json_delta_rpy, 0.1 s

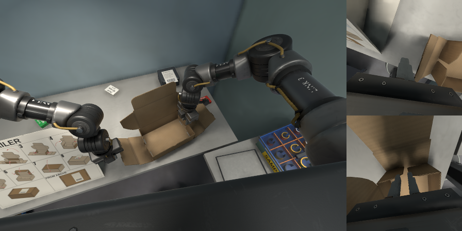R 507 -135 82, 4 1 -100, -93 -37 -4, 19. L 362 216 97, 7 3 -100, 37 -93 0, 0. Base. Head -9 57. Camera 117 -10 757, 53 -8 -84, -15 -99 0

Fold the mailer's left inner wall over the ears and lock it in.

{"right": {"grip": 0.19}, "left": {"position": {"x": 6.8, "y": -16.2, "z": 6.1}, "rotation": {"roll": -1.7, "pitch": -1.3, "yaw": -0.2}}}
